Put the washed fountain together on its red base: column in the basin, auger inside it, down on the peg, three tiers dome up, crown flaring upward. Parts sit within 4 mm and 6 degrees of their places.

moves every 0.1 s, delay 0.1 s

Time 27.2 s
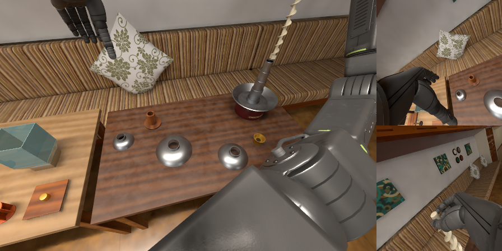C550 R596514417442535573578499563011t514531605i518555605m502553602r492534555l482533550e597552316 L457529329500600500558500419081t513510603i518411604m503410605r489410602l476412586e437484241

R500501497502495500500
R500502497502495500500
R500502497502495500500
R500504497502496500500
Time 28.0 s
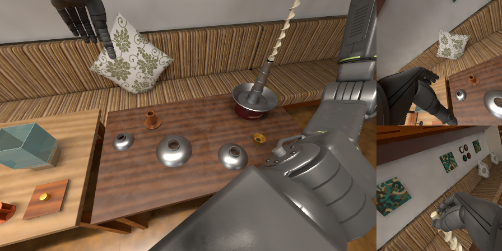C550 R596518417436533569572496569011t514531605i518555605m502553602r492534555l482533550e596557317 L457529329500600500558500419081t513510603i518411604m503410605r489410602l476412586e437484241

R499506497
hold
hold
R500499498
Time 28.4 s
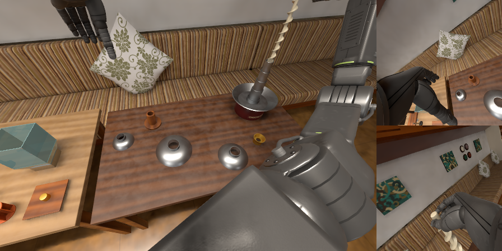C550 R596520417435533569572496570011t514531605i518555605m502553602r492534555l482533550e595560318 L457529329500600500558500419081t513510603i518411604m503410605r489410602l476412586e437484241

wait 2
R499506498e500506498
R498513498
R498522498
R499528498
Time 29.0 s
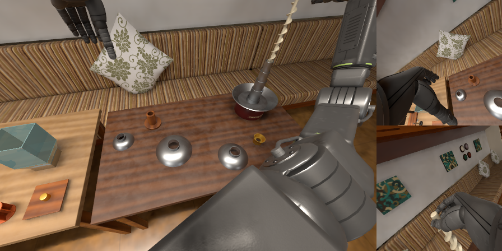C550 R596522417435533569572496569011t514531605i518555605m502553602r492534555l482533550e595562318 L457529329500600500558500419081t513510603i518411604m503410605r489410602l476412586e437484241

R500536498
R500541498
R500545499
R499546499
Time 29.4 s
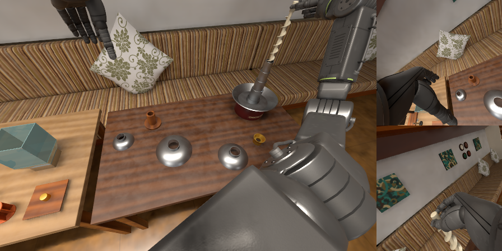C550 R596533417435533569572496569011t514531605i518555605m502553602r492534555l482533550e591572317 L457530329500600500558499419081t513510603i518411604m503410605r489410602l476412586e437484241

R499547498
R499547498
R500547498e491529488
R500547498e492526488
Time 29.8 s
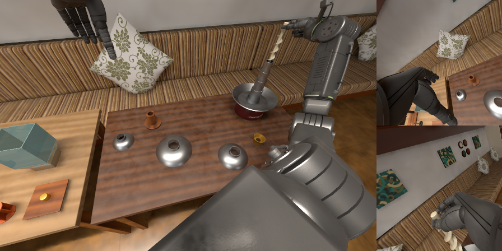C550 R596549417435533569572496570011t514531605i518555605m502553602r492534555l482533550e587584315 L457530329500600500558500419081t513510603i518411604m503410605r489410602l476412586e437484241

R500547498
R500545498
R500539499
R500531499
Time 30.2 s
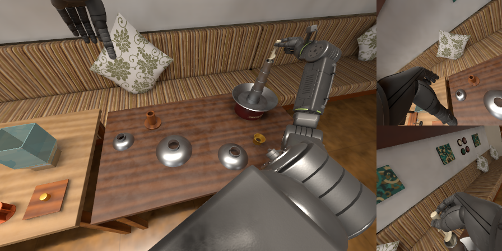C550 R596566417435533569572496570011t514531605i518555605m502553602r492534555l482533550e584593311 L457529329500600500558500419081t513510603i518411604m503410605r489410602l476412586e437484241

R499524498
R499519498
R500514498
R500510498
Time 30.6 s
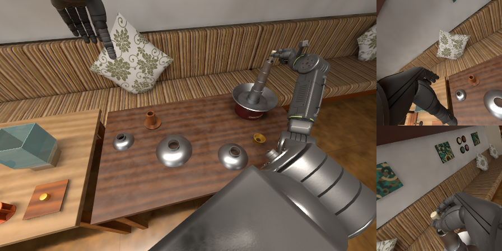C550 R596575417435533569572496570011t514531605i518555605m502553602r492534555l482533550e582597309 L457529329500600500558500419081t513510603i518411604m503410605r489410602l476412586e437484241

R500506498
hold
hold
hold
